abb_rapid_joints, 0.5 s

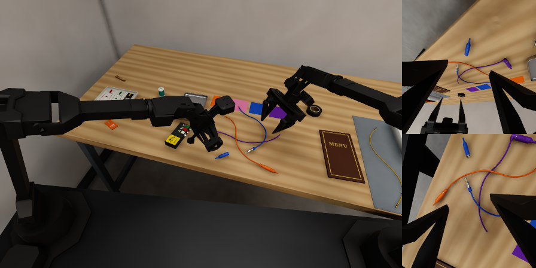R joints 28 25 80 25 77 83, 433 -175 942, -20 35 -91, 87 49 0, 66. L joints 59 20 88 -4 45 0, 343 18 944, 27 -35 -90, 86 50 6, 66. Camera -129 8 1504, 66 7 -75, 10 -99 0
T_ROB_R: MoveAbsJ [28.3,25.0,80.1,24.7,77.0,82.7], vmax, fine, tool0;
T_ROB_R: g_MoveTo 66.0;
T_ROB_L: MoveAbsJ [59.0,20.0,88.4,-3.9,45.3,0.3], vmax, fine, tool0;
T_ROB_L: g_MoveTo 66.0;

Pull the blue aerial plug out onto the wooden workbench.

Stop;
